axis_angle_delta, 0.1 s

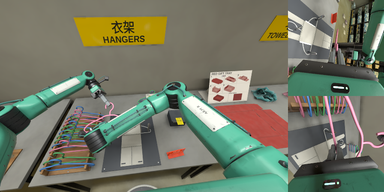R 466 156 186, 63 0 -77, 77 1 63, 6. L 588 163 276, -63 -57 -53, -64 0 77, 6. Base. Camera 139 -6 743, 73 -8 -68, -11 -99 0

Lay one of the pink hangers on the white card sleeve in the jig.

right position: 0.0 0.0 0.1; rotation: 0.11 -0.82 -0.56 0.1; gripper: 0.0
left position: 0.0 0.0 0.0; rotation: 0.46 0.79 -0.41 0.1; gripper: 2.2
base: 0.0 0.0 0.0
